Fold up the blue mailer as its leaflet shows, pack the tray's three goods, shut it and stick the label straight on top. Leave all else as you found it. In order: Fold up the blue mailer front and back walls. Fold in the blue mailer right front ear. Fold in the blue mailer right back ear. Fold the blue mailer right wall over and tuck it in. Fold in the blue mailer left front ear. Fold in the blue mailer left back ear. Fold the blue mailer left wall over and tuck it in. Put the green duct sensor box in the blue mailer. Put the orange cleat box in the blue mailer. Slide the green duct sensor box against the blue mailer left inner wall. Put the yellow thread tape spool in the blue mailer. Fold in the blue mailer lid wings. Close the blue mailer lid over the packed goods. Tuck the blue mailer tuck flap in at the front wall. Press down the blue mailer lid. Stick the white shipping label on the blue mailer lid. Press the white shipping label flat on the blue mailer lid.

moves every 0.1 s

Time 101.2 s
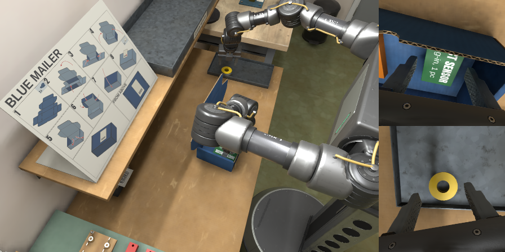C553 R549751538502597524600500491067e600656507 L539759410484598508457500410074e515656368

L500522499
L501513500
hold
L500500500
L500500499500500500497
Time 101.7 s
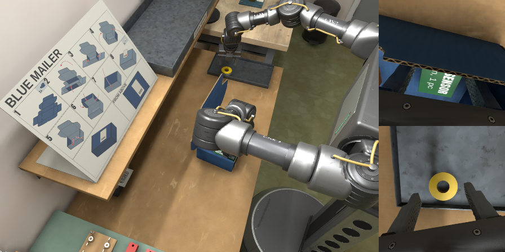C553 R549751538502597524600500491067e600656507 L539765410484598508457500410074e516661368

hold
L500500500
L500499500500500500497
L500499500500500500497
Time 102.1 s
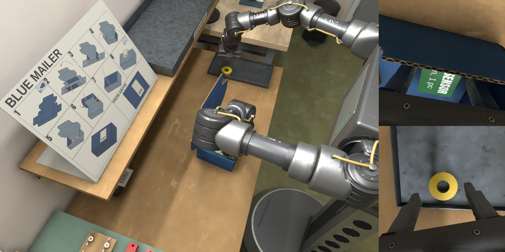C553 R549751538502597524600500491067e600656507 L539765410484598508457500410068e516661368

hold
L500500500500500500497
hold
L500500500500500500497
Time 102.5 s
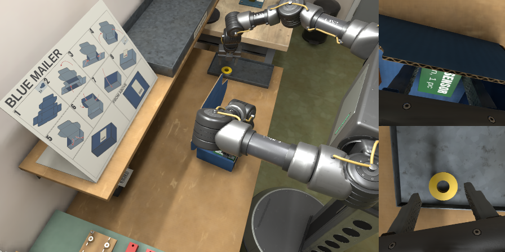C553 R549751538502597524600500491067e600656507 L539765410484598508457500410062e516661368

hold
L500500500500500500497
hold
L500500500500500500497
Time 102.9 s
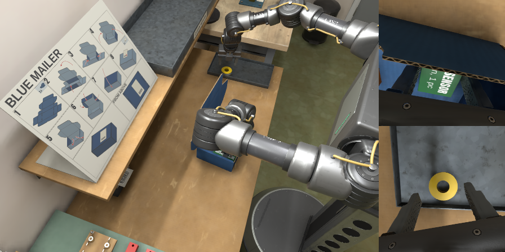C553 R549751538502597524600500491067e600656507 L539765410484598508457500410058e516661368

hold
L500500500500500500497
hold
L500499500500500500497
L495497502
L490496504
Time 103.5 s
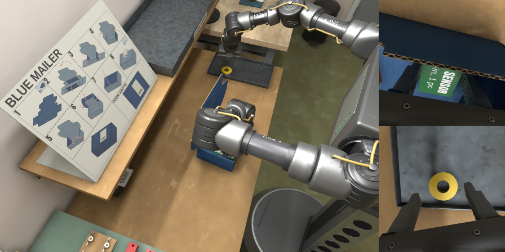C553 R549751538502597524600500491067e600656507 L538764410484598508457500410057e516661368

L486498506500500500497
L487502506501500500510
L491503504
L496502501500500500500
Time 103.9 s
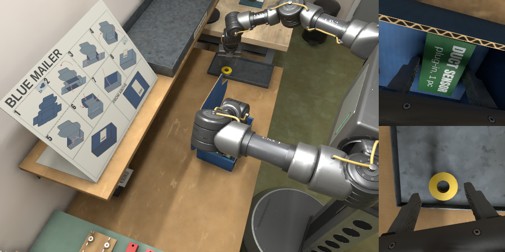C553 R549751538502597524600500491067e600656507 L534765412485598508457501410067e515660366

hold
hold
hold
R500515501500500500505 L500484500e499485501
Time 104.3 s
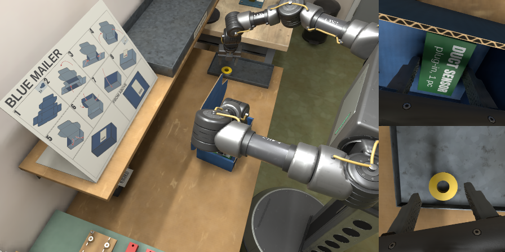C553 R549752539502597524600500491067e600656507 L534765412485598508457500410067e515660366

R501529502 L500466500e498472500
R502536501 L500450500e496459498
R501531501500500501497 L500446499e496458493
R500519500500500501497 L499450494502497498500e493461483
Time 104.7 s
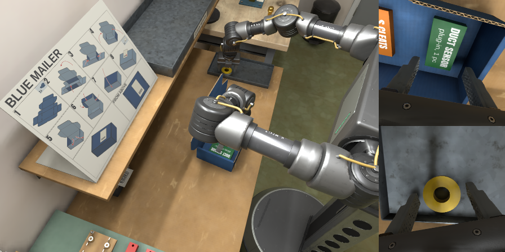C553 R549763539502597524600500491072e598665504 L534748412485598508457501410067e514647365

L497460489505494497497e489470472
R499500499501500500497 L495475482508490494500
R499499499501500500497 L493486478510487493500
L492492475512485492500
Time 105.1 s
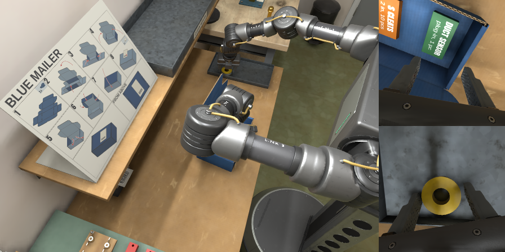C553 R549765539502597525600500491066e597667503 L532737406489598516468512406064e509639351

R500499500500500500497 L492493475512485492497
L492492475512486492500
L492492475512486492497
R500500500500500500497 L492492475512486492500
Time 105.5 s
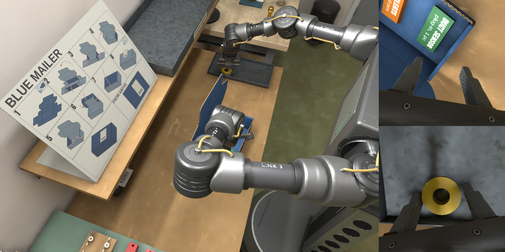C553 R549765539502597525600500491061e597667503 L528733395495595532492532406058e504643327

L492491475512485492497
R500500499500500500497 L492491475512485492500
R500500500 L492492477512486492497e509510439
R500500500500500500497 L495495485508491495500
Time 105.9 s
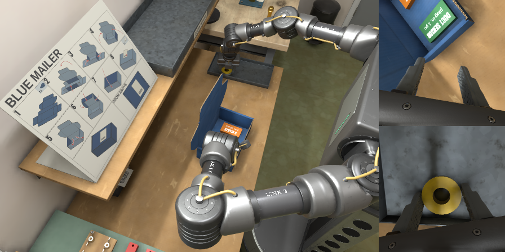C553 R549765539502597525600500491058e597667503 L526730387497589545512545412052e506647301

R500500500
R500500501500500500497 L500500500
hold
R500500501500500500497
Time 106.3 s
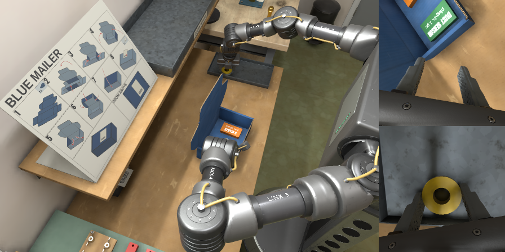C553 R549765539502597524600500491055e597667503 L525730385497588548516547413052e508647297

L500500499500500500497
R500498499 L500500499500500500497
R500485500 L499499498503497497500
R500470500 L498498496505494493497
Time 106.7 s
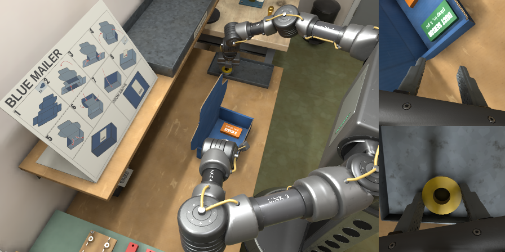C553 R549762539502597525600500491055e598666503 L525730385498587549519549415046e508648296

R501458495499501501500 L497498493508491490500
R503456487499502501500 L497497492510490488497
R506463474498504502500 L497497491511489487500
R508475461497505503500 L496497492510489487497
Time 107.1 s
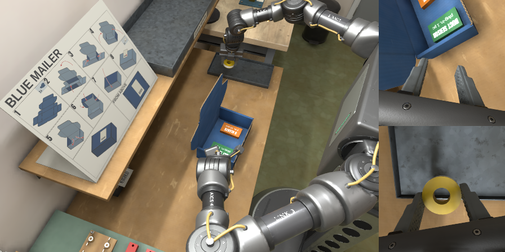C553 R551746532501597523599502487055e603653510 L524729382504580560539554426040e513652283

R510485451495507504500e517484514 L495497494510490486500
R511490445495508504500 L494496495510490486500
R512492442495508504500 L493496496510491486500
R511492441495508504500 L491496496509491485500
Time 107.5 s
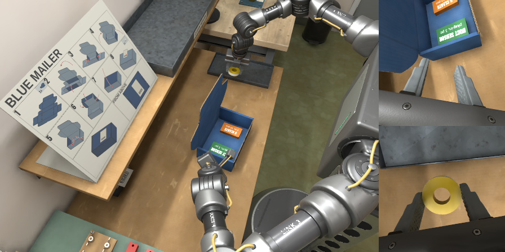C553 R554742514497598518597507478055e609649515 L521727380509571570556554437040e519656273

R511492441494508505500e502490501 L491496498509492484500e507504491
R511493442494508505500e498489498 L490495500509493484497e506504492
R511493442494508504500e494492496 L489496502509494483500
R510494441495507503500e489497492 L487496502509495483500
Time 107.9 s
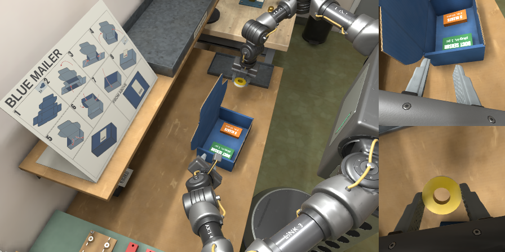C553 R559739489492599511593512466055e609645514 L517725380517557580575545451037e521658269

R505494443496507503500e480490485 L487495504509495483500
R502496444497506501500e472491477 L487496504509496482500
R496495445498505499500e466493471 L486494504509496482500
R492501445499503498500e462494464 L486497503508496483500
